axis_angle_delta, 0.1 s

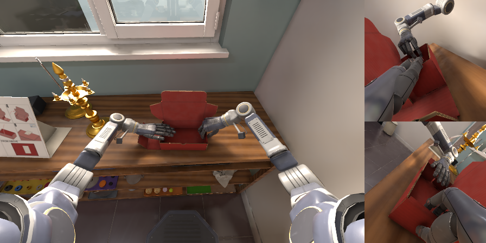R 500 -116 41, 4 23 -97, -3 97 23, 4, tips 16 33 123, 24 52 123, 2 51 122, -11 45 57, -22 42 51. L 492 126 1, -12 -47 -87, -4 88 -47, 28, tips 49 -106 74, 27 -143 97, 4 -154 102, -18 -145 97, -40 -122 85. Base. Head 0 50. Camera 104 2 632, 64 0 -76, 0 -100 0

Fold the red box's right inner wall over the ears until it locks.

right position: -0.2 -0.2 -2.1; rotation: 0.22 0.94 -0.27 2.6; gripper: 0.0; thumb: 0.0 0.1 0.0; index: -0.1 0.0 0.0; middle: 0.0 0.0 0.0; ring: 0.0 -0.1 0.0; little: 0.0 0.0 0.0
left position: 0.2 0.0 -0.5; rotation: 1.00 0.02 -0.01 0.6; gripper: 3.0; thumb: 0.3 0.3 0.3; index: 0.0 0.0 0.0; middle: 0.0 0.1 0.0; ring: 0.0 0.1 0.1; little: 0.0 0.0 0.0
base: 0.0 0.0 0.0
